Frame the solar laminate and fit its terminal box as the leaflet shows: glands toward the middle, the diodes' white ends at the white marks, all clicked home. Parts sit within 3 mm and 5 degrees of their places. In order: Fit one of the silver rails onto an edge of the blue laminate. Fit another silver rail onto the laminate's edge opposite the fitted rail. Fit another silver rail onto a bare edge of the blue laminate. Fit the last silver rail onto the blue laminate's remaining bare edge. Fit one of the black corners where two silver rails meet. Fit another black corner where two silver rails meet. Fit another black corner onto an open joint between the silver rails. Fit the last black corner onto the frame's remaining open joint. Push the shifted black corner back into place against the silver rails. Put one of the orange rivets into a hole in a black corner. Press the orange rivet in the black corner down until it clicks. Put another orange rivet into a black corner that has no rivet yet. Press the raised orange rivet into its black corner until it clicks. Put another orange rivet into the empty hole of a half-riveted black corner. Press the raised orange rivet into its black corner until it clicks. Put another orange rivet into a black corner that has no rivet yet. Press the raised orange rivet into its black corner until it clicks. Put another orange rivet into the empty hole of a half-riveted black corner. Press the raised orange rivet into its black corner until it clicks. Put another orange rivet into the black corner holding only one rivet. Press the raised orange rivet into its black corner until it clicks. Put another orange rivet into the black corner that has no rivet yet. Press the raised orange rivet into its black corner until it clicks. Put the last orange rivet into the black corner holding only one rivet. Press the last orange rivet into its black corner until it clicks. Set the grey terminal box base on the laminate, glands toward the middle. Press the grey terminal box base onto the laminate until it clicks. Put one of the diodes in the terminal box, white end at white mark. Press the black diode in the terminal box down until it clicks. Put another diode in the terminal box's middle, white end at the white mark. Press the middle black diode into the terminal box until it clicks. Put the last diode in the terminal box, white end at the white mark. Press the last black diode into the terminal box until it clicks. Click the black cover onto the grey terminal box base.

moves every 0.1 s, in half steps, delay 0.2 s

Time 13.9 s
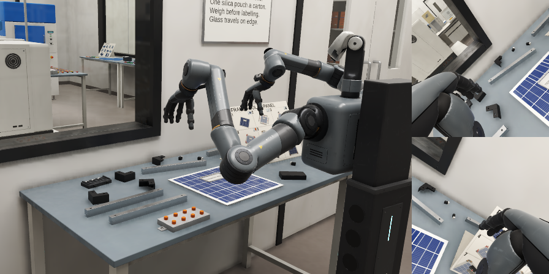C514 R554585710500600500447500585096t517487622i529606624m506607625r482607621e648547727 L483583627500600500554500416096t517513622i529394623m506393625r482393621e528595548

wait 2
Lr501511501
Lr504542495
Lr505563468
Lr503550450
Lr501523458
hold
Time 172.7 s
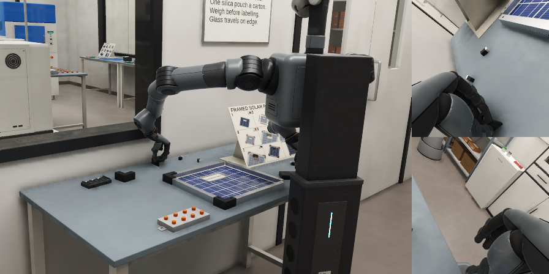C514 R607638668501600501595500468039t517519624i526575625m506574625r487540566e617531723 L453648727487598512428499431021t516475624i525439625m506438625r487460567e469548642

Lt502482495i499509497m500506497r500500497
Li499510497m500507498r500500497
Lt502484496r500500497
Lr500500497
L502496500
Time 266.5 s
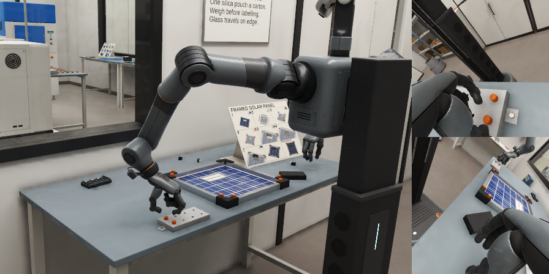C514 R629638722500600500423500436039t517519624i526575625m506574625r487540566e692527704 L475647574500600500400500503020t517479608i526429609m506457575r487460566e493527552

L500506502498498500500t500495499i500505500
L498512504
L500520502t500497500i500505500
L500522502t500498500i500505500
L500518500i500505500
L500512500t500498500i500505500
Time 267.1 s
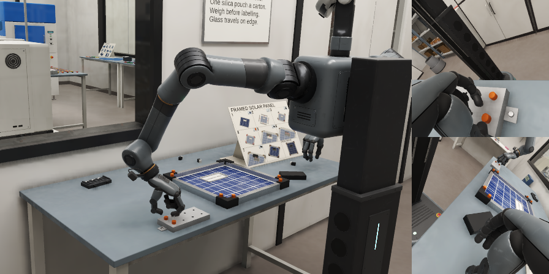C514 R629638722500600500423500436039t517519624i526575625m506574625r487540566e692527704 L475649574500600499400500502013t517474607i526434609m506457575r487460566e493529553

Lt500497500i500505500
Lt500496500i500505500
L500500500t500496500i500505500
Lt500496500i500505500
Lt500500499i500501499
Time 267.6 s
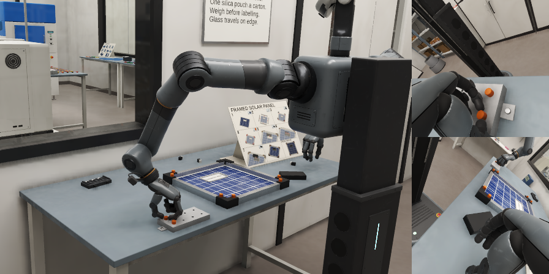C514 R629638722500600500423500436039t517519624i526575625m506574625r487540566e692527704 L475652574499600499400499502005t518471607i525442609m506457575r487460566e492531555

Lt501498498i500502497m500500498r500500499
Lt501495497i500504496m500500497r500500497
Lt501495498m500500497
Lt501494499i500506498m500500497r500500497
Lm500500497r500500497
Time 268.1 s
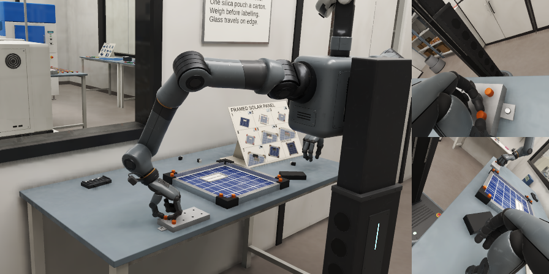C514 R629638722501600500423500436039t517519624i526575625m506574625r487540566e692527704 L475652574499600499400499502003t517469607i525444608m506456573r487460565e492531555

L500498500m500500497r500500497
L500494500m500500497r500500497
L500486500
L500480500m500500497r500499497
L500476502
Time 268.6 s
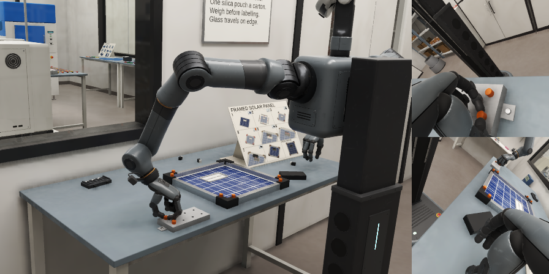C514 R629638722501600500423500436039t517519624i526575625m506574625r487540566e692527704 L475652574499600499400499502002t517469607i525444609m506456568r487460560e492531554

L503476514
L509478529m500499498r500499499
L518484555
L524488576500498500500
L532488595500496500500
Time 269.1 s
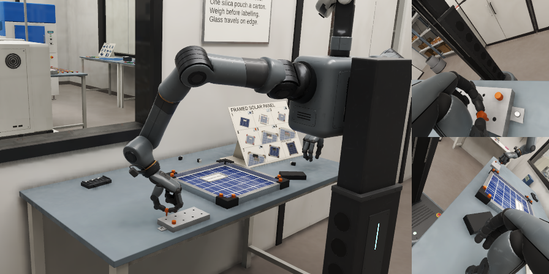C514 R629638722501600500423500436039t517519624i526575625m506574625r487540566e692527704 L476646577499600500400499502002t517469607i525444609m506456565r487459557e493527552

L535484607500496500500
L537480611500496500500e485506536
L537476613500494500500e486504540
L537480613e484510546
L537488607502496498500
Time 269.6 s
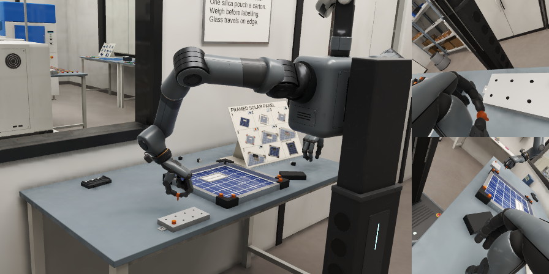C514 R629638722501600500423500436039t517519624i526575625m506574625r487540566e692527704 L484642603499600499400499499003t517469607i525444609m506455564r487458557e491528558

L532492595502496500500
L524496578
L518498557502498500500
L514500539
L508500519
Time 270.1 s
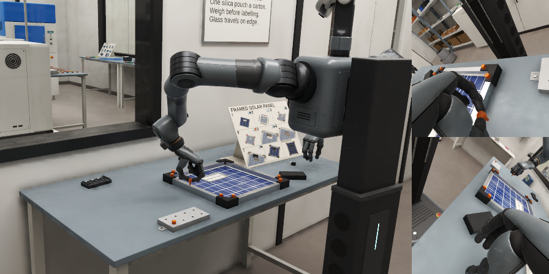C514 R629638722501600500423500436039t517519624i526575625m506574625r487540566e692527704 L493639630499600499400499496003t517469607i525444609m506455564r487458557e487532570

hold
hold
hold
B499500495
B497500481
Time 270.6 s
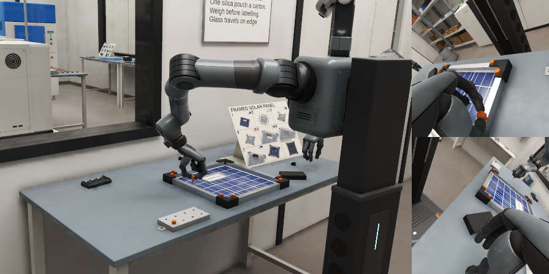C514 R629638722500600500423500436039t517519624i526575625m506574625r487540566e692527704 L495638635499600500400499495003t517469607i525444609m506455564r487458557e487533574

B494500462
R506500499 L502498502 B492500446
B491501441
L504498502 B492500446
B494500462
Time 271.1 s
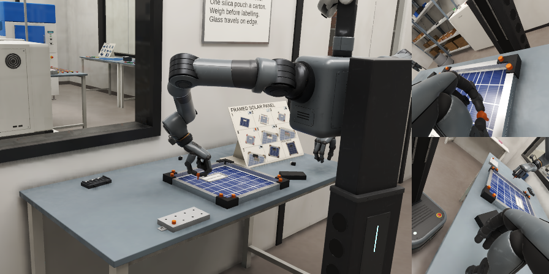C514 R645638718501600500416501446039t517519624i526575625m506574625r487540566e702527694 L501639647500600500400500506003t517469607i525444609m506455564r487458557e486533584

L496502498 B497500483
R492498501 B506500494
L494502497 B520500492
B535500482
L501504510 B547499473
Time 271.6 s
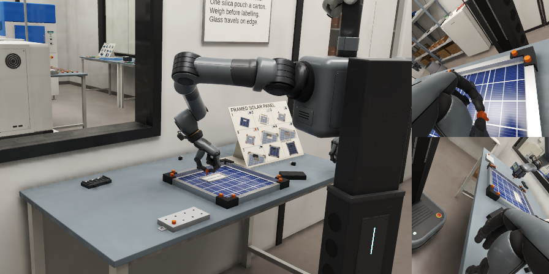C514 R657637713500600500411500455039t517519624i526575625m506574625r487540566e715527681 L508638657499600500401499516003t517469607i525444609m506455564r487458557e487533598

B554498468
B557498467
L500498500 B553499471
R502498496 B544499477
L499498494500500500500 B531499483
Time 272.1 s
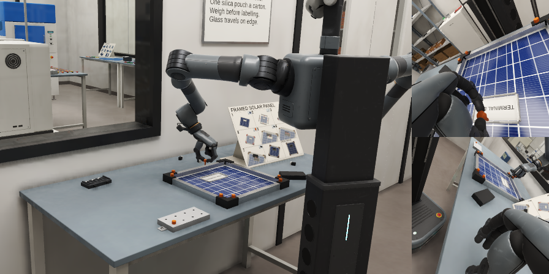C514 R661638735500600500407500464039t517519624i526575625m506574625r487540566e715527695 L506639695499600500404499527003t517469607i525444609m506455564r487458557e480533634

R501496494 B516500491
hold
hold
hold
R498500500
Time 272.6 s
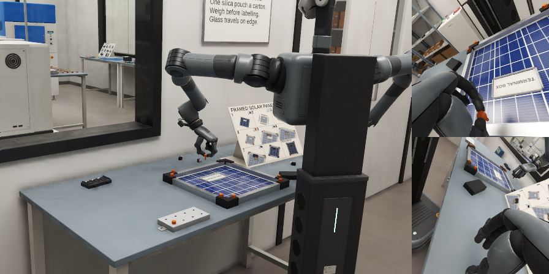C514 R663638744500600499405500468039t517519624i526575625m506574625r487540566e715527703 L507639710499600499405500531003t517469607i525444609m506455564r487458557e477533655

hold
hold
hold
hold
hold
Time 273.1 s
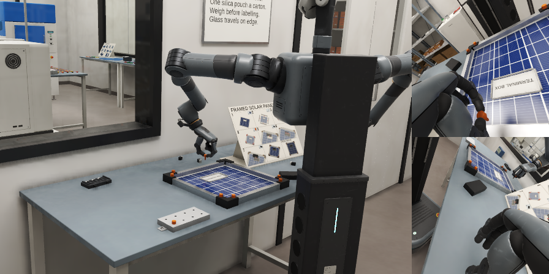C514 R663638744500600500405500468039t517519624i526575625m506574625r487540566e715527703 L506639710499600500405500531003t517469607i525444609m506455564r487458557e477533655

L509492511
L521488526
L539498544
L552512561500498500500
L559522568500496500500
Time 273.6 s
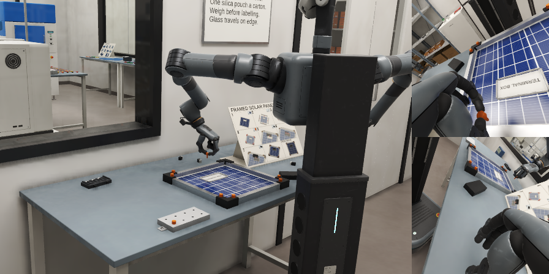C514 R663638743500600500405500468039t517519624i526575625m506574625r487540566e715527703 L509637713499600500405499531003t517469607i525444609m506455564r487458557e478533656

L557524569e529532565
L543522552e525524552
L527518531502498500500e517514532
L511510513e507506513
L504502504e502504504
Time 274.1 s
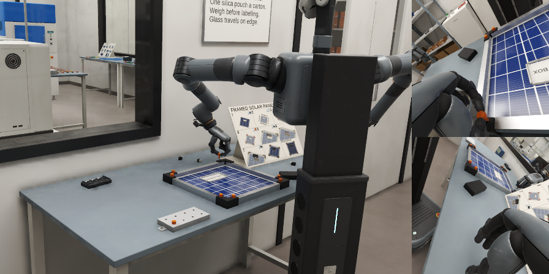C514 R663638743500600500405500468039t517519624i526575625m506574625r487540566e715527703 L523643729499600499404500529003t517469607i525444609m506455564r487458557e484541672

L500500498
hold
hold
hold
L500502500
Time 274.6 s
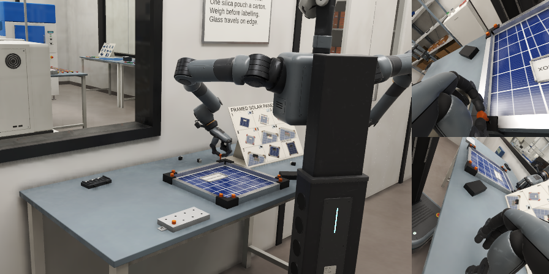C514 R663638743500600500405500468039t517519624i526575625m506574625r487540566e715527703 L524644730500600500404500528003t517469607i525444609m506455564r487458557e485542673

L498506502
L498508504
L500508502
L500508498
L500508496500500502500
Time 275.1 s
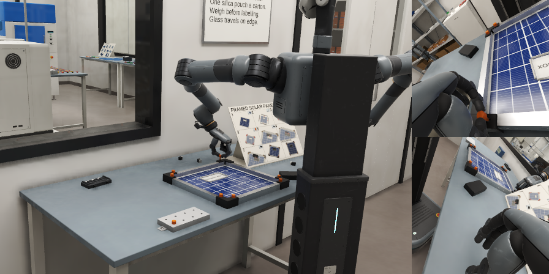C514 R663638743500600500405500468039t517519624i526575625m506574625r487540566e715527703 L524645731500600500404500528003t517469607i525444609m506455564r487458557e485543674

L500506496
L500508498
L500510498
L500510500
L498506500
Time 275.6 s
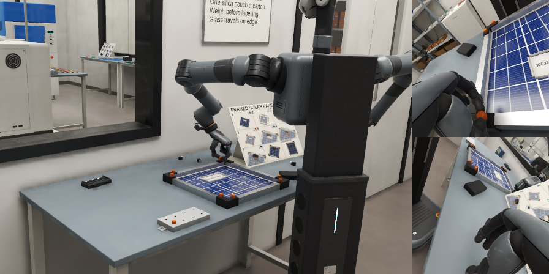C514 R663638743500600500405500468039t517519624i526575625m506574625r487540566e715527703 L524647730499600500404499528003t517469607i525444609m506455564r487458557e485544674

hold
hold
L500502500t501496499i500505497r500499500
Lt500499499i500502499r500499500
Lt500501500i500499500r500501500
L500498500t500501500r500501500
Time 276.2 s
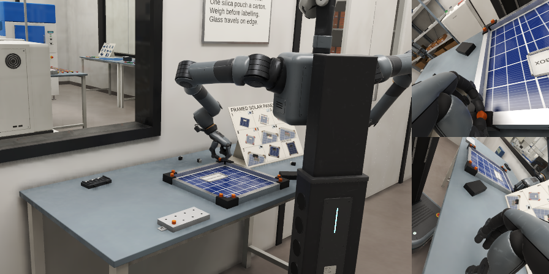C514 R663638743500600500405500468039t517519624i526575625m506574625r487540566e715527703 L523648730499600500404499528003t517469607i525444609m506455564r486458557e486545674

Lt500502500i500498500
L500494500t500503500i500497500
L500488500t501506500i501493500m500500502r500500502
L502480498t500509501i501487500m500501506r500501505
L512482495m500500506r500501505
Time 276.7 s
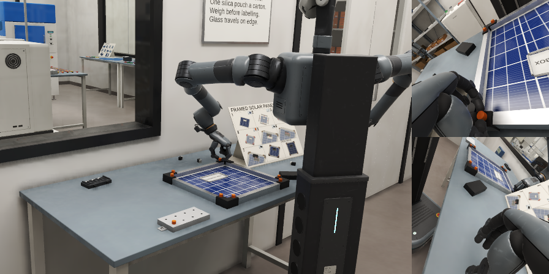C514 R663638743500600500405500468039t517519624i526575625m506574625r487540566e715527703 L523648730499600500404499528007t517472607i525442609m506455564r487458557e485545674

L519490492500500498500t500502500m500500506r500501506
L521498490m500500505r500501505
L519502490m500500504
L512510495r500500502
L504520500
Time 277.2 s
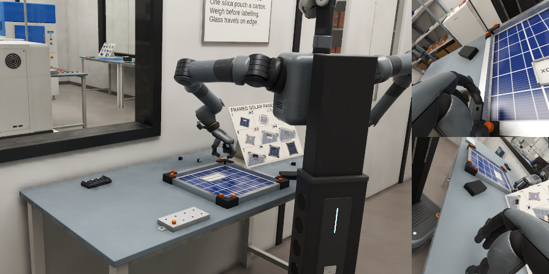C514 R663638743500600500405500468039t517519624i526575625m506574625r487540566e715527703 L527645729500600500404500528020t517479608i526429609m506456572r487460565e484543673

L500526502m500500501e507512509
L500528500e507512509
L500526500t499501502e507514509
hold
Lt498502503
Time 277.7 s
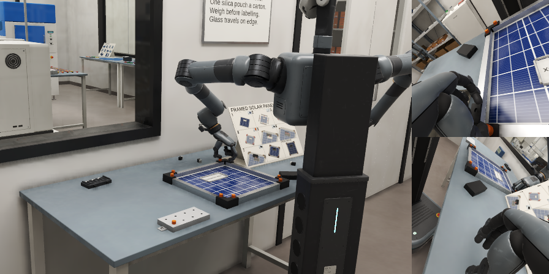C514 R663637743500600500405500468039t517519624i526575625m506574625r487540566e715528703 L528647729499600501404498528019t519477605i526429609m506456575r487460566e485544674

hold
R498500502 L502520496t497503504
R497492492 L503500494t497503505
R498488476 L503480494
R497492450 L502474498t498503505
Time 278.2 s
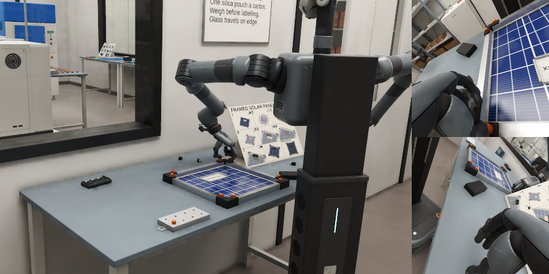C514 R663638743500600500405500468039t517519624i526575625m506574625r487540566e715528703 L528648729498600501404497528018t519477604i526429609m506456575r487460566e485544674

R495500428 L500474496t500501501
R496506416 L492482485t501499499
R496508418 L483490472t501498498
R496508436 L469498453500498500500
R496504456 L462500438500496500500t501499499e477476448
